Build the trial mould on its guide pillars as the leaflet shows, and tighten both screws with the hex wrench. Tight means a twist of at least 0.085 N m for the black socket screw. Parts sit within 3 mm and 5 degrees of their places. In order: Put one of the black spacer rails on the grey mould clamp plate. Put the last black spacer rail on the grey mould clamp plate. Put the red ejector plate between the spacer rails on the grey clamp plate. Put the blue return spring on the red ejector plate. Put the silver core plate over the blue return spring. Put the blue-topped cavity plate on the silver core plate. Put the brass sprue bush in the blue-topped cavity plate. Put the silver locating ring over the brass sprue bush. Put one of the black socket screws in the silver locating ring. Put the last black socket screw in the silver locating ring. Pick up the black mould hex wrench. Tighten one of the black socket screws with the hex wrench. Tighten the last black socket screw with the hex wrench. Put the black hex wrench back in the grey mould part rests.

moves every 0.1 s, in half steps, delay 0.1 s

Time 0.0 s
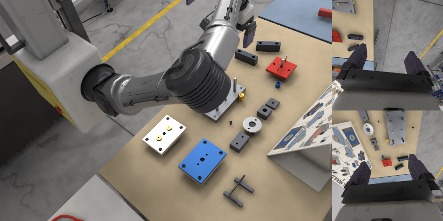C553 R529653425500600500428500569094e500612349 L491662500500600500427500569094e424651532

hold
B500500498
B502500492
B503500483
B505500475
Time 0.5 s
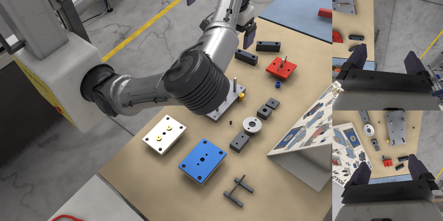C553 R529653423500600500429500570094e500612348 L492662499500600500428500570094e425651532

B506500467
B508501459
B509501452
B511501445
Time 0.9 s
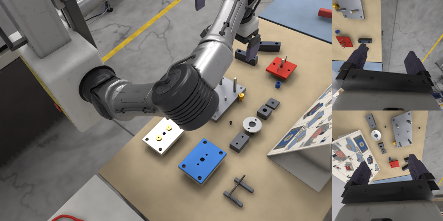C553 R530653410500600500437500577094e494612340 L501662489500600500436500577094e437651530

B512502439
B514503433
B515504428
B515505424
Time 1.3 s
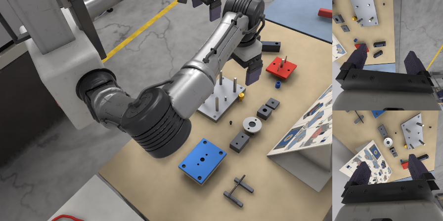C553 R528653388500600500452500588094e480612326 L515662471500600500452500588094e458651524

B516506422
B516507419
B516508417
B516509416
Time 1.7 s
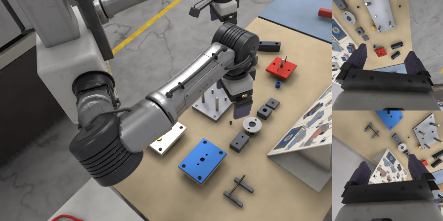C553 R519653363500600500474500597094e458612314 L526662447500600500474500597094e483651511

B515510416
B514511418
B513512420
B511512423
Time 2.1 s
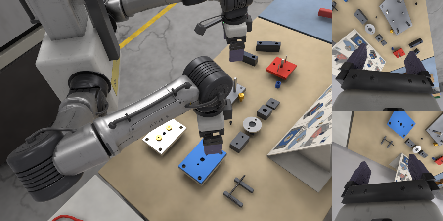C553 R500653339500600500502500600094e424612309 L529662418500600500502500600094e508651489

B510511426
B509511430
B507511436
B506510441
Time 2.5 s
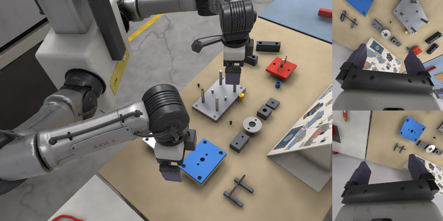C553 R482653327500600500521500598094e405612312 L526662399500600500521500598094e518651475

B505508448
B504507455
B503507462
B502506470
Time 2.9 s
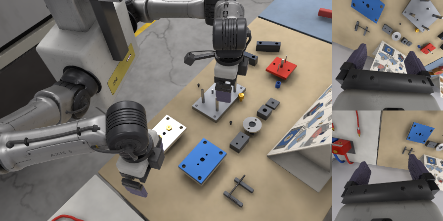C553 R466653321500600500535500594094e386612317 L520662385500600500535500594094e524651460

B501504478
B501502486
hold
hold
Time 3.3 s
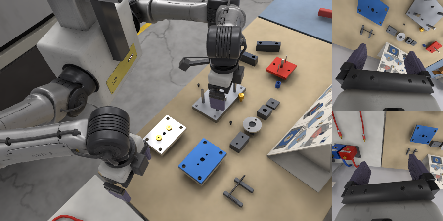C553 R459653319500600500541500591094e378612321 L517662380500600500541500591094e525651454

hold
hold
hold
L507500511500500500460e508490517
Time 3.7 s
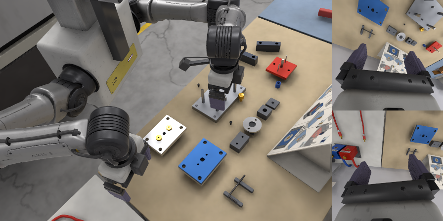C553 R460653319500600500541500591094e378612321 L517662380500600500541500591094e525651454

L515500531500498500460e518480539
L529498558500498500460e528468570
L543498578500496500500e533456597
L553500596500496500461e531446616
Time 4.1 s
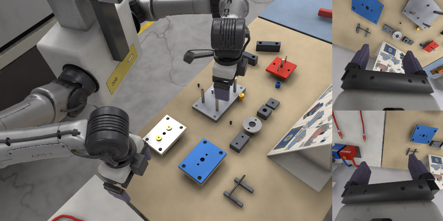C553 R460653319500600500541500591094e378612321 L523662392501600500539500592074e531644468

L556504603500496500500e521442625
L556518607500496502500e515460625
L556532605500496502500e516500615
L556550607500494502500e518530609
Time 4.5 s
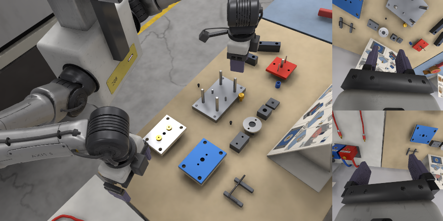C553 R460653319500600500541500591094e378612321 L534665411500600500537500593044e534636488

L556564605502494500500
L556572605502496500500
L556572605500496500500
L558572605500496500500
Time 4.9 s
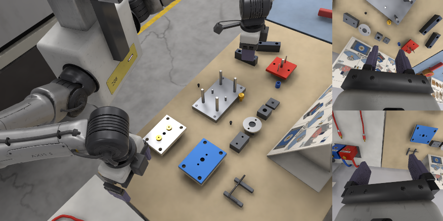C553 R460653319500600500541500591094e378612321 L546679434500600500533500594044e537645512

L558572607500496500500e485542596
L556572605500496500500e478538592
L556572605502494500500e475538583
L556572605502494500500e471538579
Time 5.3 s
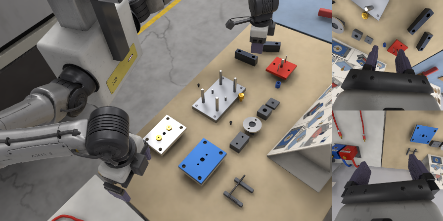C553 R460653319500600500541500591094e378612321 L558695457500600499530500595044e534655533

L556572605500496500500e470542571
L556572605500496500500
L556574605500494500500
L556574603
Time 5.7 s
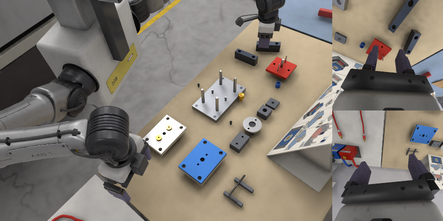C553 R460653319500600500541500591094e378611321 L570710480500600500527500596044e527664548

L551570596502496498500
L541564577
L529554554500498500500
L514534527
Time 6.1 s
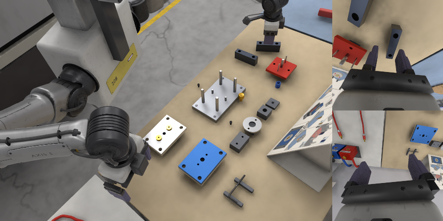C553 R460653319500600500541500591094e378612321 L579725499500600500524500597044e522670556

L505518508
hold
hold
hold
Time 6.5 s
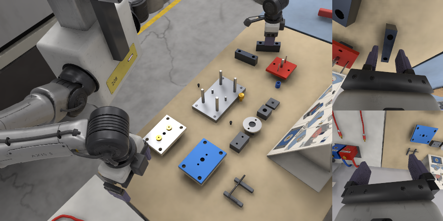C553 R460653319500600500541500591094e378611321 L581729502500600500524500597044e522671557

hold
L500508498
L500516498500498498500
L500524500
L500528500
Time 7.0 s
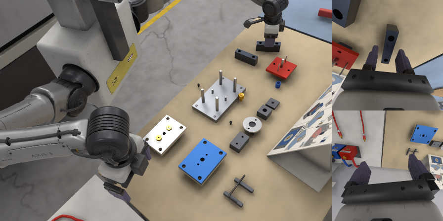C553 R460653319500600500541500591094e378611321 L581731501500600500523500597044e522672557

L500528500
L500524500e504500496
L500516500
L500506500
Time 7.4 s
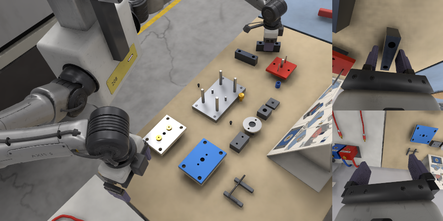C553 R460653319500600500541500591094e378612321 L581737501500600500523500597044e522673556

hold
L500502500
L500502500500500500496
hold
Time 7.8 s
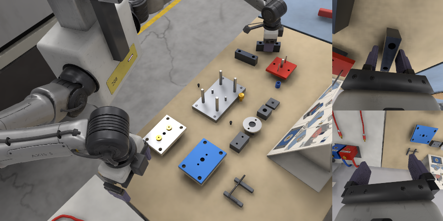C553 R460653319500600500541500591094e378612321 L581737501500600500523500597044e522673556

hold
hold
L500500500500500500496
hold
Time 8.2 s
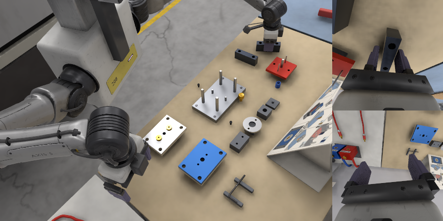C553 R460653319500600500541500591094e378612321 L581737501500600500523500597037e522673556

L500500500500500500496
hold
L500500500500500500496
hold
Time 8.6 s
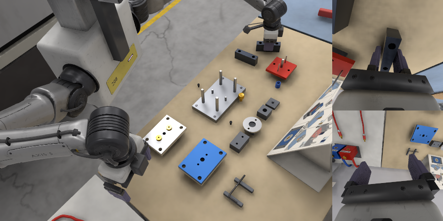C553 R460653319500600500541500591094e378612321 L581737501500600500523500597029e522673556

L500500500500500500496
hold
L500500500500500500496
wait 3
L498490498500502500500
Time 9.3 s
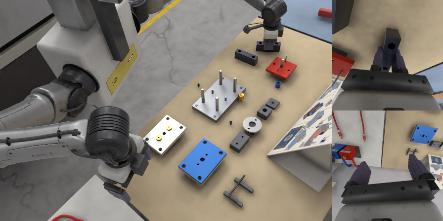C553 R460653319500600500541500591094e378612321 L581737501500600500523500597024e522673556

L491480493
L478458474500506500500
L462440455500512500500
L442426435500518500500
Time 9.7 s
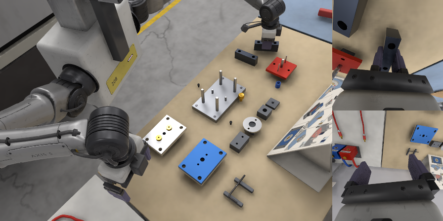C553 R459653319500600500541500591094e378612321 L577732498500600500527500596024e522672556

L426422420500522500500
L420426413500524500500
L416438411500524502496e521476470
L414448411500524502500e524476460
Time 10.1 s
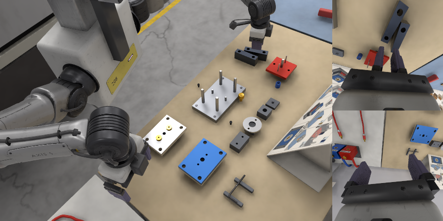C553 R460653319500600500541500591094e378612321 L561716481501600500541499591020e523668554

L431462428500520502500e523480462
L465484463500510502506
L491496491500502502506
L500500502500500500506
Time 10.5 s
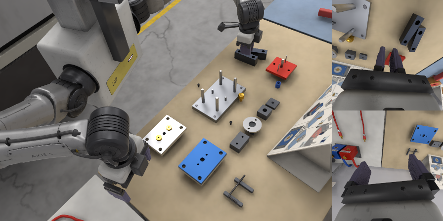C553 R460653319500600500541500591094e378612321 L550710469500600500551500586012e528664547

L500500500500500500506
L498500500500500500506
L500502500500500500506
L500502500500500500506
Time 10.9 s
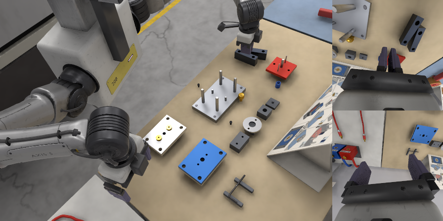C553 R460653319500600500541500591094e378612321 L550710469500600500551500586004e528664548

L500500500500500500506
L500500500500500500529
L507500507500498500500
L518500518500496500500
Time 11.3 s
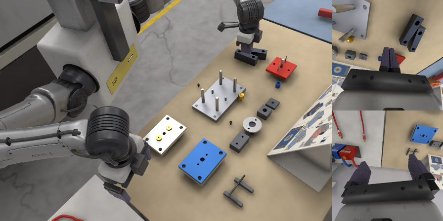C553 R460653319500600500541500591094e378612321 L550710469500600500551500586000e528664548

L538508539500492500500
L558522559500488500500
L567544572500486500500
L569564576500484500500
